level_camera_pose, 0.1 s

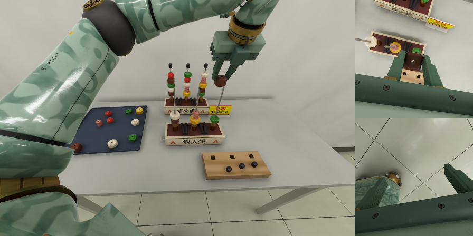R 504 680 -76, 0 100 0, 87 0 -50, 110. L 141 152 375, -3 92 39, 100 1 6, 33. Base. Head 30 42. Camera 1277, 0 67 74, 100 0 0
R626670231500600500587500450110 L535538344497592539600501506033 B500500500 E500500

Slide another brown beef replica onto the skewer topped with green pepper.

L541540341498592539600500505028
